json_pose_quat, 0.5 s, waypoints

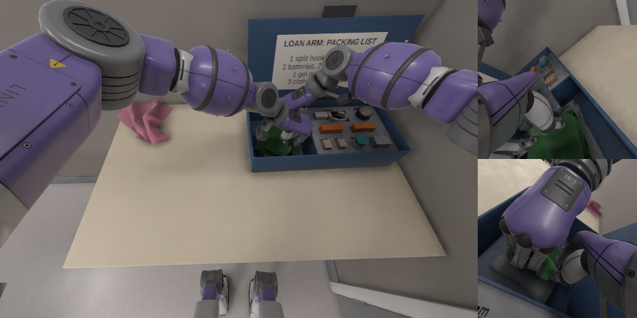R 557 -171 817, 0 -13 -99, 0 99 -13, 2, tips 16 39 125, 21 57 125, 4 55 126, -13 50 122. L 480 -174 818, 5 -13 -99, 0 99 -13, 4, tips 12 -28 125, 18 -47 124, 4 -47 126, -12 -47 122. Base. Head 0 60. Camera 156 0 1286, 50 0 -87, 0 -100 0
{"right": {"position": [0.557, -0.171, 0.817], "rotation": [0.001, 0.000, -0.998, 0.063], "gripper": 0.002, "thumb": [0.016, 0.039, 0.125], "index": [0.021, 0.057, 0.125], "middle": [0.004, 0.055, 0.126], "ring": [-0.013, 0.050, 0.122]}, "left": {"position": [0.480, -0.174, 0.818], "rotation": [0.027, -0.001, 0.998, -0.065], "gripper": 0.004, "thumb": [0.012, -0.028, 0.125], "index": [0.018, -0.047, 0.124], "middle": [0.004, -0.047, 0.126], "ring": [-0.012, -0.047, 0.122]}, "base": [0.000, 0.000, 0.000], "head": [-0.001, 1.049]}

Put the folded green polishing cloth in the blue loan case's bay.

{"right": {"position": [0.558, -0.168, 0.801], "rotation": [0.000, 0.000, -0.999, 0.048], "gripper": 0.000, "thumb": [0.017, 0.059, 0.117], "index": [0.021, 0.049, 0.122], "middle": [0.004, 0.048, 0.123]}, "left": {"position": [0.480, -0.171, 0.802], "rotation": [0.028, 0.000, 0.998, -0.049], "gripper": 0.000, "thumb": [0.016, -0.048, 0.119], "index": [0.020, -0.037, 0.121], "middle": [0.005, -0.042, 0.123], "ring": [-0.012, -0.048, 0.122]}}
